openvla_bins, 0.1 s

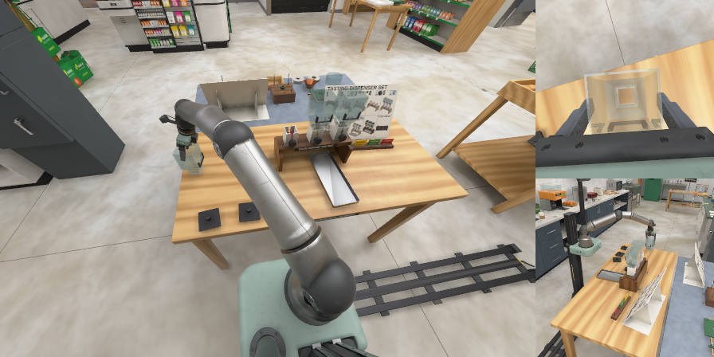R -379 -130 833, -34 56 76, 4 -80 60, 90. Base. Camera 741, 0 -60 -80

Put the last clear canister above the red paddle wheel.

135 120 119 127 134 134 184 128 128 128
